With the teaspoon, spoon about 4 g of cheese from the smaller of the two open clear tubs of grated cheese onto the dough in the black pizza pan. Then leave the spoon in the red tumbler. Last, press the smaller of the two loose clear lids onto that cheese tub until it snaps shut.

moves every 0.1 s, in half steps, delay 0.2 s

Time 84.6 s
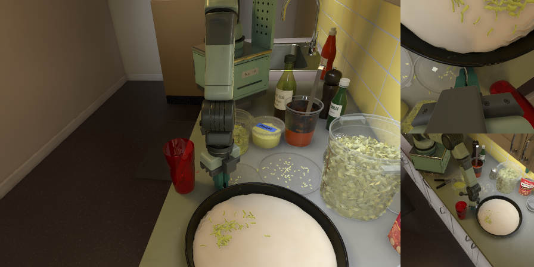C534 R500635380500600500417500445003e508510429

hold
hold
R500498504
R500494512
R498486520
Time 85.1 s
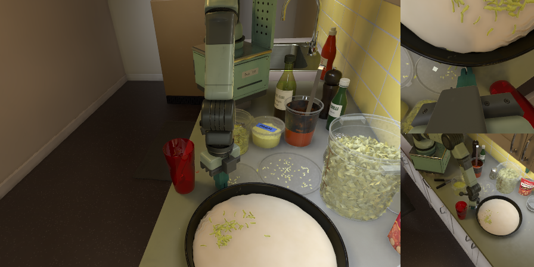C534 R500634381500600500417500445002e508510429

R498474524
R500452519
R500426507
R501406502
R502400503
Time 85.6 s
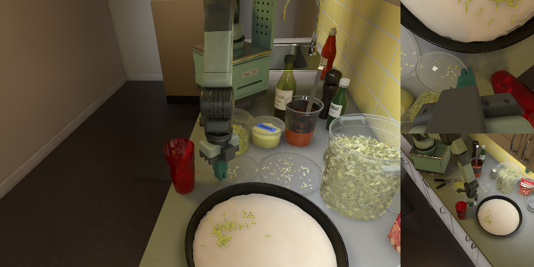C534 R500627385500600499417499445002e508503431

R501402513
R499418529
R496442551
R493466572
R489484593
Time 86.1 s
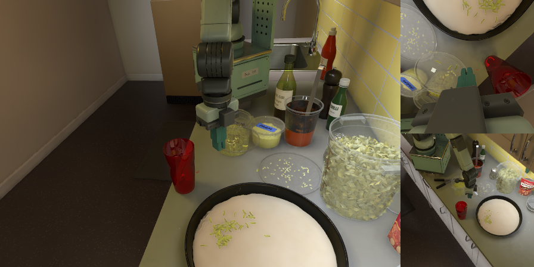C534 R500604389500600499417499445002e509485442

R488496599
R489500593
R491504585502502499500
R493512558
R496518533
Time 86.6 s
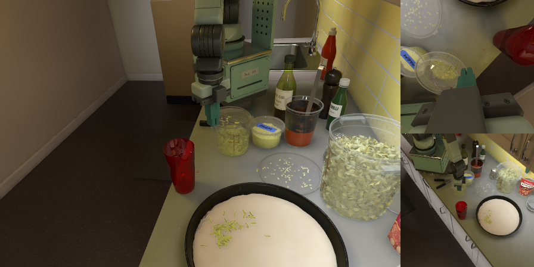C534 R497601412500600499417499445002e507473453

R498520513
R500516504500498500513
hold
R500502500500500500500
hold
